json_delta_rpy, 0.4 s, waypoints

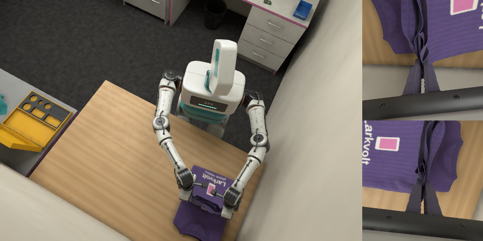R 634 28 976, 16 24 -96, 98 -13 13, 6. L 664 226 983, 15 16 -98, -98 13 -13, 7. Base. Camera 888 -81 2456, -41 -3 -91, -24 97 8

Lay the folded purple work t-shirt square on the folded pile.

{"right": {"position": {"x": 62.2, "y": -8.4, "z": -77.3}, "rotation": {"roll": -1.7, "pitch": -14.2, "yaw": 0.4}, "grip": 0.03}, "left": {"position": {"x": 64.8, "y": -8.5, "z": -80.0}, "rotation": {"roll": -1.9, "pitch": -14.4, "yaw": 0.2}}}
